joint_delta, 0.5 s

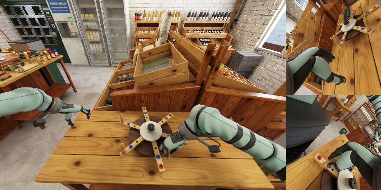R joints 44 51 -35 128 118 -95 -2, 327 -101 973, 0 -1 -100, -21 98 -1, 7, tips 10 31 105, 18 49 106, 4 52 107. L joints 75 96 -78 113 125 -46 -14, 452 304 1012, 0 0 -100, -63 77 0, 58, tips 13 -3 105, 18 -75 105, 3 -75 105. Torso joints 272. Base. Head 1 32. Camera 133 2 1413, 79 1 -61, 1 -100 0

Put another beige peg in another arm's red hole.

R511441451497490478480493t501515495i499494498m500491497 L499500500500501501499501t500500500i500500500m500500501 B500500500
